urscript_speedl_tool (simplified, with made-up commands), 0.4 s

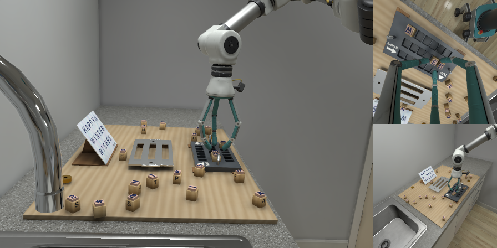R 104 292 913, 0 100 -1, 9 -1 -100, 36, tips 0 -25 199, 21 12 200, -21 12 200. Base. Camera 360, 1 25 97, 100 -5 0

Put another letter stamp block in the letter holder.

speedl(in_tool([-0.117, 0.104, -0.004, 0.02, 0.00, -0.77]), a=5)
rq_move(201)
set_thumb([0.000, 0.000, 0.000])
set_index([0.000, 0.000, 0.000])
set_middle([0.000, 0.000, 0.000])
set_base([0.000, 0.000, 0.000])
